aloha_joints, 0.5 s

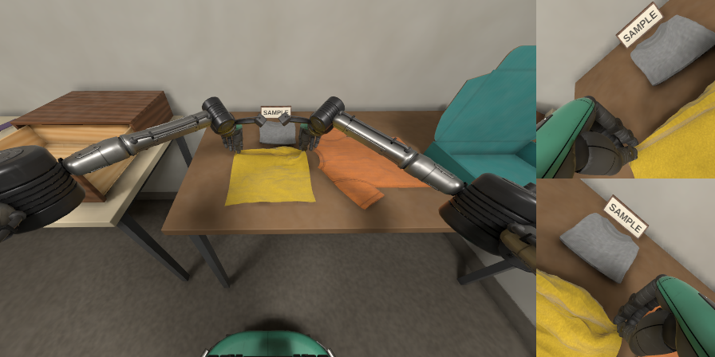R joints 77 29 -66 76 40 -67 46, 693 -128 65, 7 1 -100, 100 -1 7, 0, tips 15 47 121, 22 54 126, 5 52 125, -13 47 122, -28 49 109. L joints 89 29 -84 75 47 -62 55, 692 106 64, 7 1 -100, -100 0 -7, 0, tips 16 -42 125, 22 -53 126, 3 -48 124, -12 -47 122, -27 -49 110. Torso joints 203. Base. Head 0 36. Camera 164 0 452, 70 0 -72, 0 -100 0
[1.548, 0.501, -1.462, 1.315, 0.824, -1.079, 0.966, 0.00, 0.016, -0.042, 0.125, 0.022, -0.053, 0.126, 0.003, -0.048, 0.124, -0.012, -0.047, 0.122, -0.027, -0.049, 0.110, 1.349, 0.508, -1.148, 1.329, 0.690, -1.163, 0.806, 0.00, 0.015, 0.047, 0.121, 0.022, 0.054, 0.126, 0.005, 0.052, 0.125, -0.013, 0.047, 0.122, -0.028, 0.049, 0.109, 0.203, 0.000, 0.000, 0.000, -0.002, 0.621]

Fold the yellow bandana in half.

[1.570, 0.532, -1.451, 1.373, 0.825, -1.110, 0.978, 0.00, 0.020, -0.081, 0.102, 0.018, -0.028, 0.114, 0.005, -0.041, 0.119, -0.012, -0.047, 0.122, -0.028, -0.049, 0.110, 1.371, 0.513, -1.136, 1.361, 0.687, -1.201, 0.808, 0.00, 0.020, 0.075, 0.105, 0.020, 0.033, 0.115, 0.005, 0.043, 0.120, -0.013, 0.047, 0.122, -0.028, 0.049, 0.109, 0.203, 0.000, 0.000, 0.000, -0.002, 0.621]
